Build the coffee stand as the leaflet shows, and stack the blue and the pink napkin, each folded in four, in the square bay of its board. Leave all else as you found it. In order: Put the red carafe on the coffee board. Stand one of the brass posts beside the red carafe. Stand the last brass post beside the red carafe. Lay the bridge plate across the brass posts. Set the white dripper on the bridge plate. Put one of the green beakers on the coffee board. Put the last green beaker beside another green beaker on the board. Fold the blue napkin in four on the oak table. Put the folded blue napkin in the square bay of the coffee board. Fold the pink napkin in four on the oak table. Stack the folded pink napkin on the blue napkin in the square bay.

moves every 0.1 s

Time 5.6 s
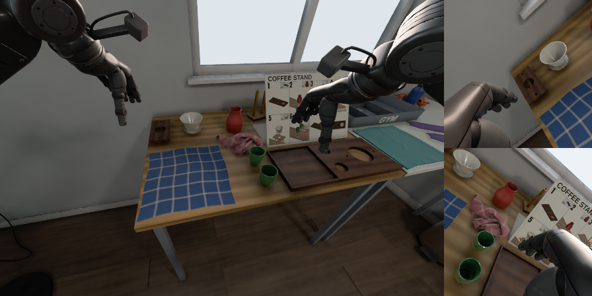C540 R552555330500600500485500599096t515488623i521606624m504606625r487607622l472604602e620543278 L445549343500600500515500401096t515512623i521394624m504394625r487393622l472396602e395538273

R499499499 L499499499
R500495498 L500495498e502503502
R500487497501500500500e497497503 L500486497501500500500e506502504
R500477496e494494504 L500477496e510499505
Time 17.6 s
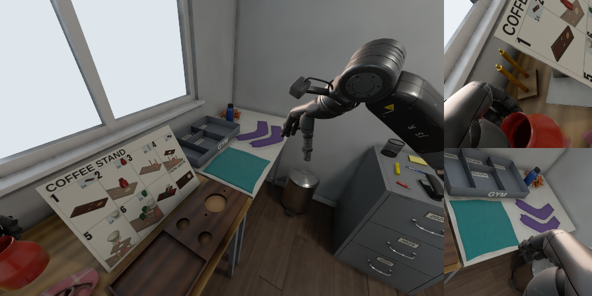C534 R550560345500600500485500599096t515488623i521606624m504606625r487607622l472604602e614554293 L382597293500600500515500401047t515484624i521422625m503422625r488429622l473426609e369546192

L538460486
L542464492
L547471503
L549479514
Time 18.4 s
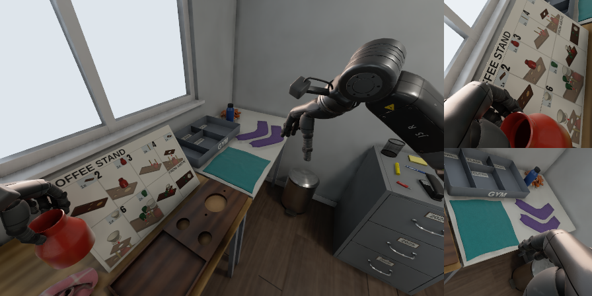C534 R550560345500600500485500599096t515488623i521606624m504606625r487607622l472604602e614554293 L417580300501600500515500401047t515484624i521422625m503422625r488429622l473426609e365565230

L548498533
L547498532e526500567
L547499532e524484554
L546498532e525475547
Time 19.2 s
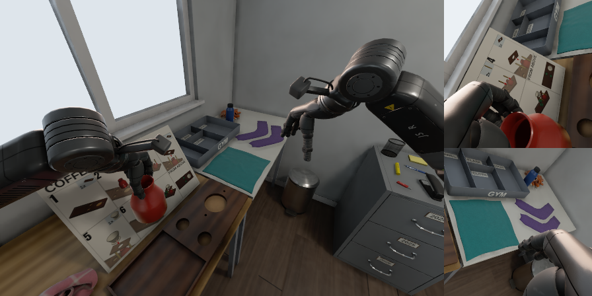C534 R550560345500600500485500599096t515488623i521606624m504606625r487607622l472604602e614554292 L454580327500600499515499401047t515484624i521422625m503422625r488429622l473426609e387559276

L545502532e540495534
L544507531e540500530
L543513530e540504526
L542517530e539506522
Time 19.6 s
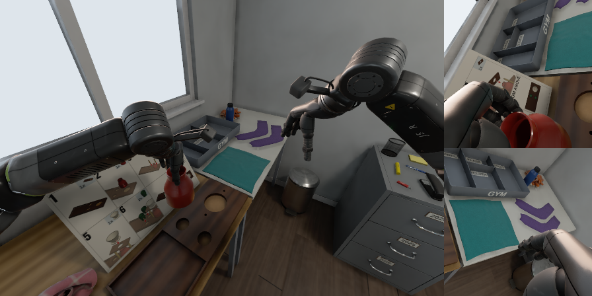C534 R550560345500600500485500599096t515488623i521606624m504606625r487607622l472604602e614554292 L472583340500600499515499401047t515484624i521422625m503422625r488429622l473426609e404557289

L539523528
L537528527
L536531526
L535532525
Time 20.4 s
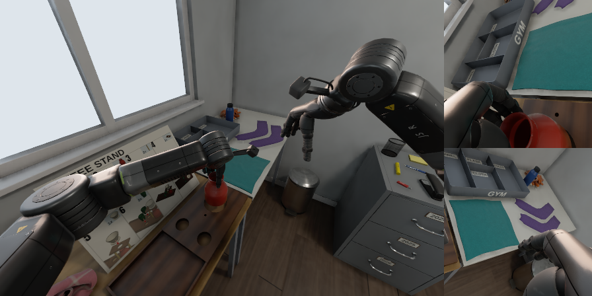C534 R550560345500600500485500599096t515488623i521606624m504606625r487607622l472604602e613554292 L497606358500600500515500401047t515484624i521422625m503422625r488429622l473426609e429568298

L499508499
hold
L499498499
hold
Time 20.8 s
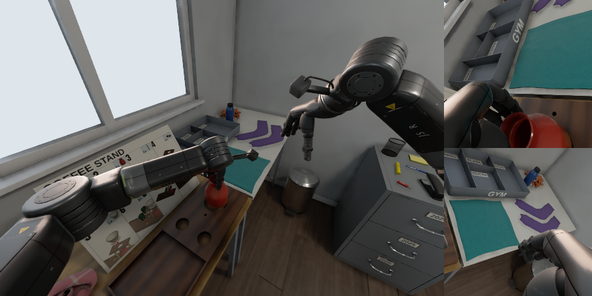C534 R550560345500600500485500599096t515488623i521606624m504606625r487607622l472604602e613554292 L497609359500600500515500401047t515484624i521422625m503422625r488429622l473426609e429569298

hold
hold
hold
L498499498
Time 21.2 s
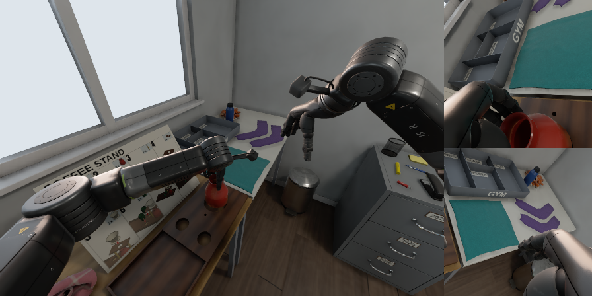C534 R550560345500600500485500599096t515488623i521606624m504606625r487607622l472604602e613554292 L497609359500600500515500401047t515484624i521422625m503422625r488429622l473426609e429569298

hold
L498498498m502508499
hold
hold
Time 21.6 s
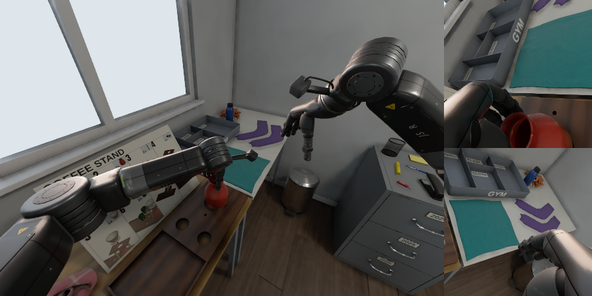C534 R550560345500600500485500599096t515488623i521606624m504606625r487607622l472604602e613554292 L497609358500600500515500401047t515484624i521422625m504422626r488429622l473426609e429569298

hold
L499499499
L498500499
L498502498
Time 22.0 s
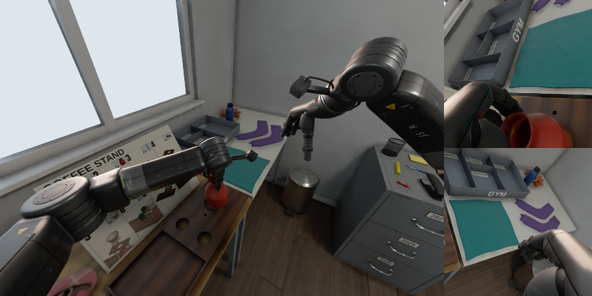C534 R550560345500600500485500599096t515488623i521606624m504606625r487607622l472604602e613554292 L497610358500600500515500401047t515484624i521422625m505422626r488429622l473426609e429569298

L497503498
L498503498
L498503499
L499504498
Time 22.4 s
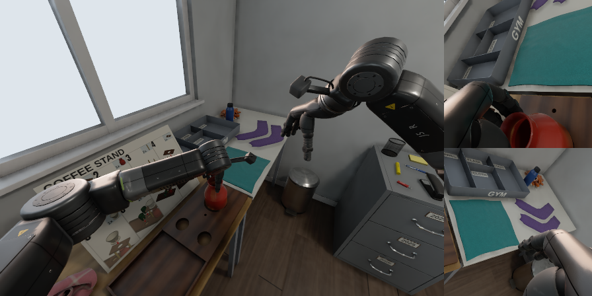C534 R550560345500600500485500599096t515488623i521606624m504606625r487607622l472604602e613554292 L496611358500600500515500401047t515484624i521422625m505422626r488429622l473426609e428570298

L499504499
L499504499
L499503499
L499504499
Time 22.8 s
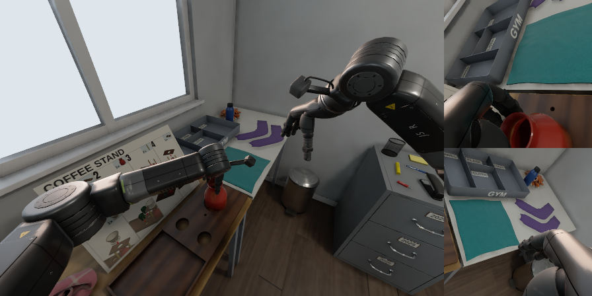C534 R550560345500600500485500599096t515488623i521606624m504606625r487607622l472604602e613554292 L496614358500600500515500401047t515484624i521422625m505422626r488429622l473426609e428572297

L499504499
L499504499
L499502498
hold
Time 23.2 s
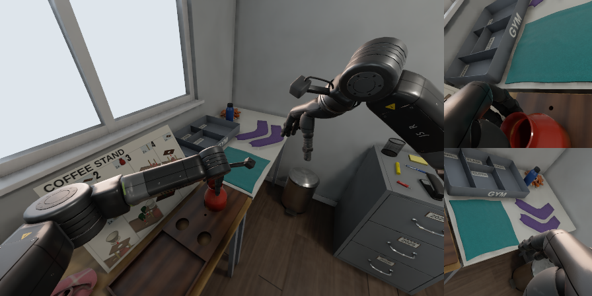C534 R550560345500600500485500599096t515488623i521606624m504606625r487607622l472604602e613554292 L496616358500600500515500401047t515484624i521422625m505422626r488429622l473426609e428573297

L499500499
hold
L499500499
hold
L499498499
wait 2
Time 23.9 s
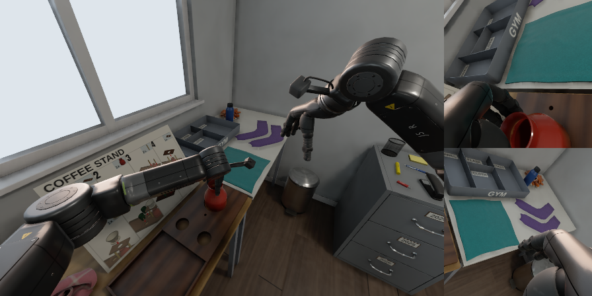C534 R550560345500600500485500599096t515488623i521606624m504606625r487607622l472604602e613554292 L496616358500600500515500401047t515484624i521422625m505422626r488429622l473426609e428573297

hold
Lt503478496m500509498
hold
L499499499t501487498i499508499m500505499
Lt499498500i500501500m500501500
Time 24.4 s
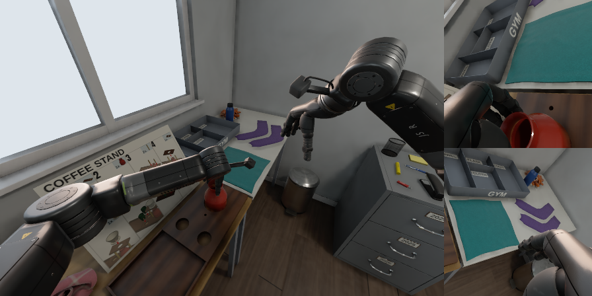C534 R550560345500600500485500599096t515488623i521606624m504606625r487607622l472604602e613554292 L496616358500600500515500401048t516485624i521422625m504422626r488429622l473426609e428573297

Lt499501500i500499500m500499500r500499500l500499500
Lt499501500i500499500m500498500r500498500l500498500
Lt499502500i500498500m501498500r500497500l500497500
Lt499502500i500498500m501497500r500497500l500497500
Lt500507500i500493500m500493500r500490500l500489500
Lr500487500l501490500
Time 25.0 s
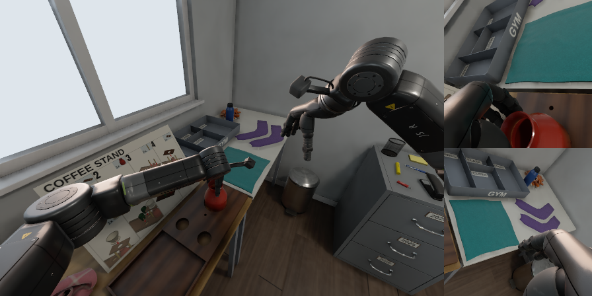C534 R550560345500600500485500599096t515488623i521606624m504606625r487607622l472604602e613554292 L496616358500600500515500401057t515489625i521418626m505417626r488423622l472420610e428573297

hold
hold
Ll500499500
L499498498
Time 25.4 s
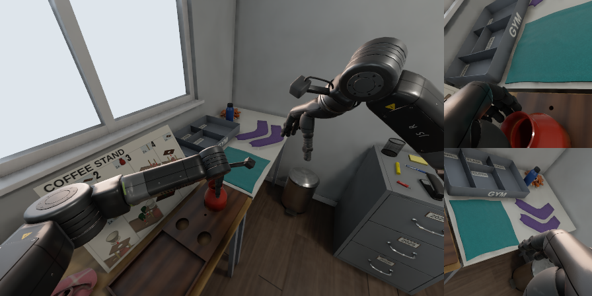C534 R550560345500600500485500599096t515488623i521606624m504606625r487607622l472604602e613554292 L496616358500600500515500401066t515494625i521413625m505413626r488413622l473413609e428573297

L499495498l499498500
L499488499
L498479499500501500500m499500499
L495467499500503500500
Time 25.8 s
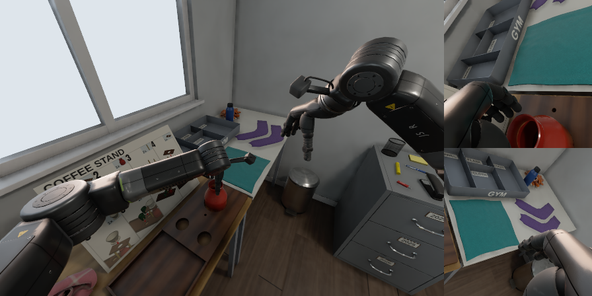C534 R550560345500600500485500599096t515488623i521606624m504606625r487607622l472604602e613554292 L496610358500600500514500401066t515494625i521413625m504413625r488413622l472411609e428571298

L489457499500504500500
L483450498500506500500
L479448498500509500500e479473496
L478447498500510500500
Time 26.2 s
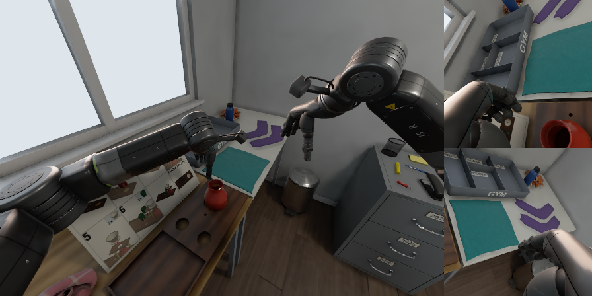C534 R550560345500600500485500599096t515488623i521606624m504606625r487607622l472604602e613554292 L489591358500600500504500400066t515494625i521413625m504413625r488413622l472411609e422562297

L477447498500510500500
L477448498500509500500
L472452498500510500500
L465456498500511500500
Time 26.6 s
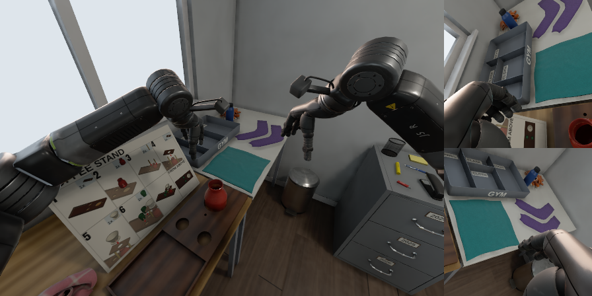C534 R550560345500600500485500599096t515488623i521606624m504606625r487607622l472604602e613554292 L479571357500600500490500401066t515494625i521413625m504413625r488413622l472411609e415553294

L457465498500511500500
L450475497500510499500e466494482
L446486497500510499500
L444493497500510500500
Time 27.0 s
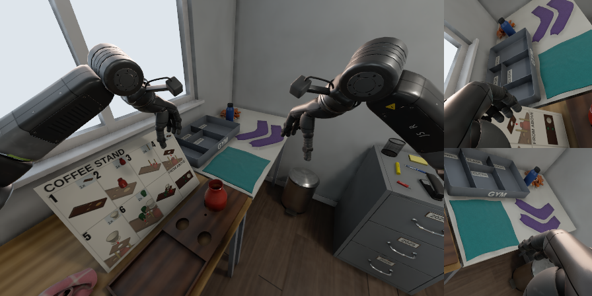C534 R550560345500600500485500599096t515488623i521606624m504606625r487607622l472604602e614554292 L459562357501600500475501403066t515494625i521413625m504413625r488413622l472411609e402550288

L444497497500510500500
L444500497500509500500
L443500497500509500500
L444499497500509500500
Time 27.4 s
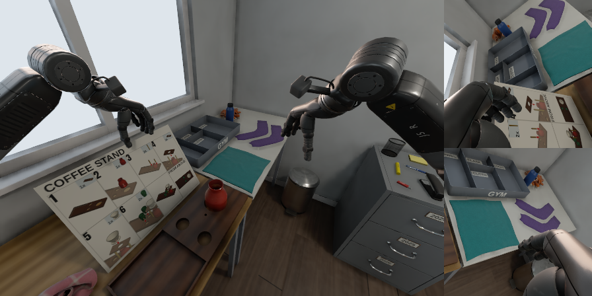C534 R550560345500600500485500599096t515488623i521606624m504606625r487607622l472604602e614554292 L440562356501600500464501407066t515494625i521413625m504413625r488413622l472411609e390554279

L444499497500509500500e481503482
L444499497500509500500e483501482
L444499497500510500500
L444500497500510501500
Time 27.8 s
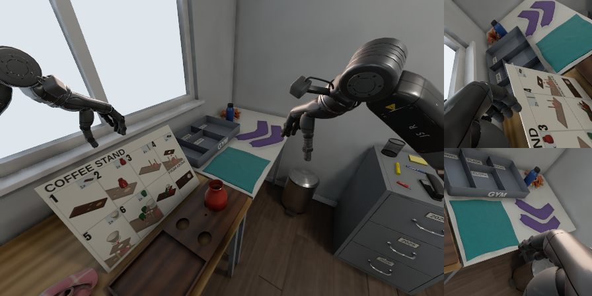C534 R550560345500600500485500599096t515488623i521606624m504606625r487607622l472604602e614554292 L415562355501600500451501413066t515494625i521413625m504413625r488413622l472411609e384555272

L444502497500510501500
L445507497500510501500
L447514497500510500500
L451523497500510500500
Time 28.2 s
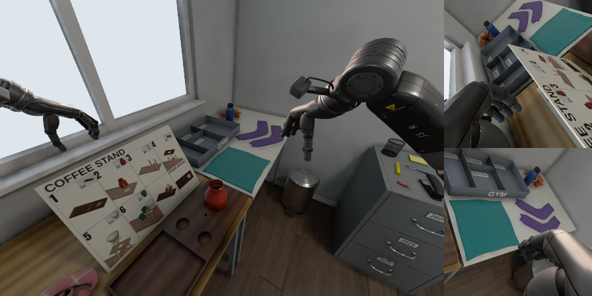C534 R550560345500600500485500599096t515488623i521606624m504606625r487607622l472604602e614554292 L393567354501600500439501420066t515494625i521413625m504413625r488413622l472411609e382555270

L457531497500510500500
L462539498500510501500
L468542498500510501500
L471544498500510501500
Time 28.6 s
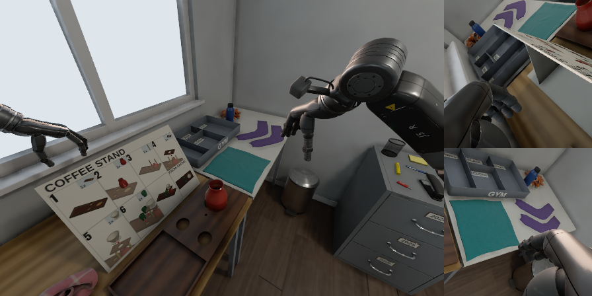C534 R550560345500600500485500599096t515488623i521606624m504606625r487607622l472604602e614554292 L378583354501600500429500430066t515494625i521413625m504413625r488413622l472411609e382559271

L477540498501508501500
L487532499501506501500
L496520499500504501500
L500509499
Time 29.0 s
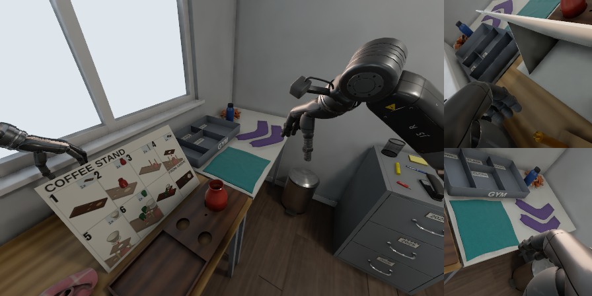C534 R550560345500600500485500599096t515488623i521606624m504606625r487607622l472604602e614554292 L373595353500600500423500436066t515494625i521413625m504413625r488413622l472411609e385562273

hold
hold
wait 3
L502498499
hold
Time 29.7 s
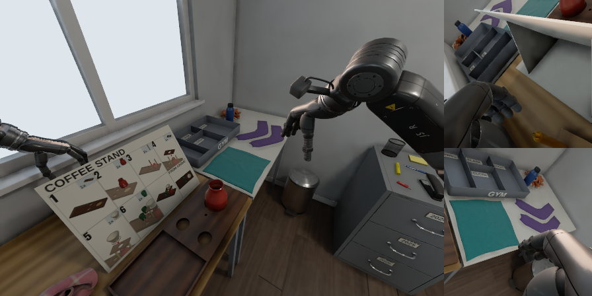C534 R550560345500600500485500599096t515488623i521606624m504606625r487607622l472604602e614554292 L373595353500600500423500436066t515494625i521413625m504413625r488413622l472411609e385562273

hold
hold
L503505495t500496500i500504500m500504500r500504500l500504500
L505513492t500490500i500510500m500510500r500510500l500509500e489512487
L503522493t500489500i500512500m500512500r500512500l500511500e491515487
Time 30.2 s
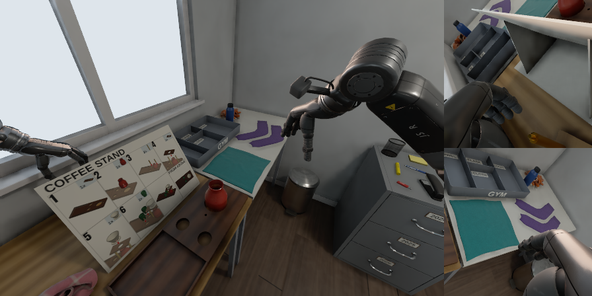C534 R550560345500600500485500599096t515488623i521606624m504606625r487607622l472604602e614554292 L374596352500600500423500436062t515492625i521415625m504415625r488415622l472414610e382565270

L501525496t500489500i500510500m500511500r500506500l500509500e496513493
L501525499t500497500m500505500r500505500l500504500
L501521499t500497500m500503500l500502500
L501515499i500502499m500501500
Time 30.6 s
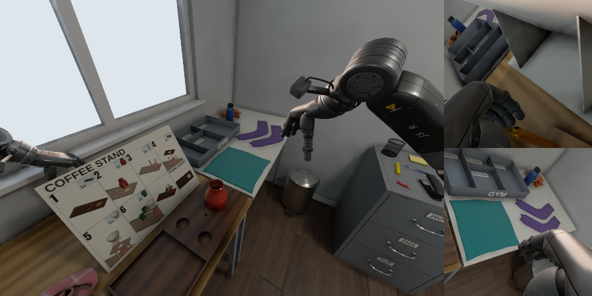C534 R550560345500600500485500599096t515488623i521606624m504606625r487607622l472604602e614554292 L374607351500600500423500436039t515481625i521427625m504427625r488426622l472424609e381570268

L501509499t500492499i500505499m500502500
L501504499t500498499i500501500m501500500
Li500498501
Lt500502500m500499500
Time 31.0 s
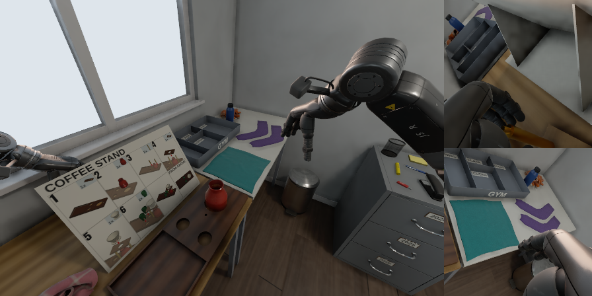C534 R550560345500600500485500599096t515488623i521606624m504606625r487607622l472604602e614554292 L374610352500600500423500436034t515477624i521429625m504428625r488427622l472425609e381571268

hold
hold
Lt500492501i501504501m499504501
Lt500493501
Lt500492501i500504501m500504501
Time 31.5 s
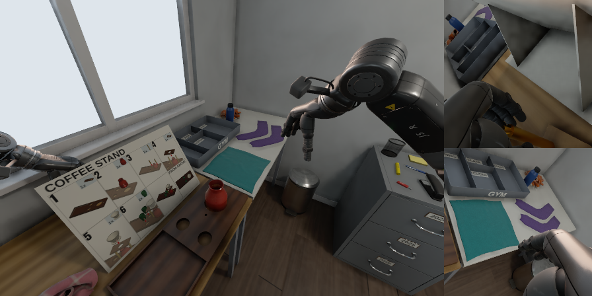C534 R550560345500600500485500599096t515488623i521606624m504606625r487607622l472604602e614554292 L374610352500600500423500436026t515472625i522431627m503431626r488427622l472425609e381571268

Lt501490500i500505500m500504501
Lt501491499i499506499m500505500
Li500507499m500506500
Lt500497500i500506499m501506499
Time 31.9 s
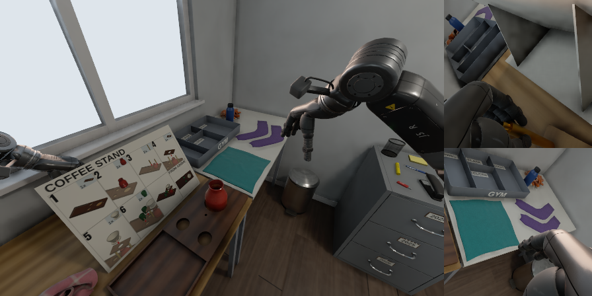C534 R550560345500600500485500599096t515488623i521606624m504606625r487607622l472604602e614554292 L374610352500600500424500436011t516463624i521438626m503437626r488427622l472425609e381571268

Lt500499500i500505499m501506499
Lt500497499m501507498
Lt500494498i499504499m500507498
Lt500490497i499505499m500508497
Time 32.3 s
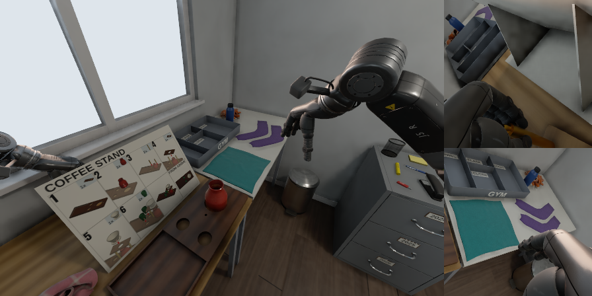C534 R550560345500600500485500599096t515488623i521606624m504606625r487607622l472604602e614554292 L374610351500600500424500436008t517464625i521441625m504441626r488427622l472425609e381571268

Lt499488496i499505499m500508496
Lt499486496
L500495499t498484495m501508496
L500490499
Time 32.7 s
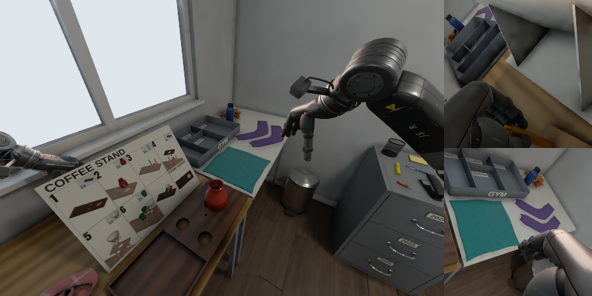C534 R550560345500600500485500599096t515488623i521606624m504606625r487607622l472604602e614554292 L374610351500600500424500436007t516463625i521442626m504440626r488427622l472425609e381571268

L501483499
L501476499
L501474499
L501478499
